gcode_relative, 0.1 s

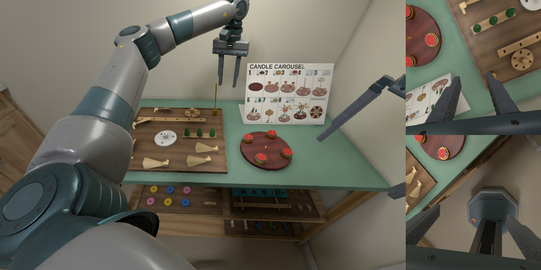R 454 -45 310, -10 25 -96, -20 -95 -22, 128. L 698 403 238, -1 -1 -100, -38 93 -1, 49. Base. Head 40 43. Camera 120 55 556, 56 47 -68, 64 -77 0

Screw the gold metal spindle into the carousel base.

T2 G91 G1 X6.9 Y16.0 Z-3.0
